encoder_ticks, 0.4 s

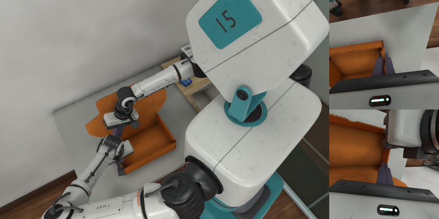R joints 74 -8 -94 60 -101 60 -95, 485 183 852, 9 35 -93, 25 90 36, 0. L joints 68 55 -100 113 56 -62 53, 424 226 792, 21 -5 -98, 26 96 0, 8. Torso joints 404. Base. Camera -67 376 1847, 43 -37 -82, -70 -71 -4
2894,1954,976,2734,904,2730,964,0,2823,2670,912,3333,2683,1338,2646,8,404,0,0,2048

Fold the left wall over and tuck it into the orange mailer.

2857,1904,972,2627,907,2695,906,0,2811,2646,902,3313,2657,1323,2668,7,403,0,0,2048
